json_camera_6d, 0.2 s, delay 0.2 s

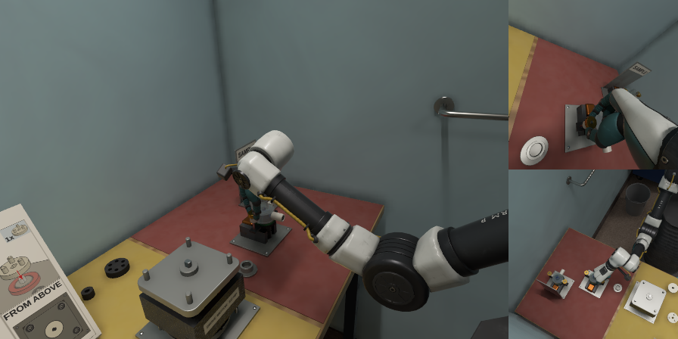R -5 110 787, 8 91 40, -42 -34 84, 9, tips 12 30 124, 16 63 126, 7 45 62, -10 42 56, -22 42 51. Base. Camera 526, -7 -91 -40
{"arm": {"position": [-0.005, 0.110, 0.787], "rotation": [-0.906, 0.232, -0.355, -0.417, -0.338, 0.844], "gripper": 0.009, "thumb": [0.012, 0.030, 0.124], "index": [0.016, 0.063, 0.126], "middle": [0.007, 0.045, 0.062], "ring": [-0.010, 0.042, 0.056], "little": [-0.022, 0.042, 0.051]}, "base": [0.000, 0.000, 0.000]}

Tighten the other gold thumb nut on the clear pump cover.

{"arm": {"position": [-0.005, 0.110, 0.786], "rotation": [-0.905, 0.235, -0.356, -0.419, -0.335, 0.844], "gripper": 0.020, "thumb": [0.013, 0.022, 0.124], "index": [0.015, 0.072, 0.125], "middle": [0.007, 0.044, 0.068], "ring": [-0.010, 0.041, 0.060], "little": [-0.022, 0.040, 0.053]}, "base": [0.000, 0.000, 0.000]}
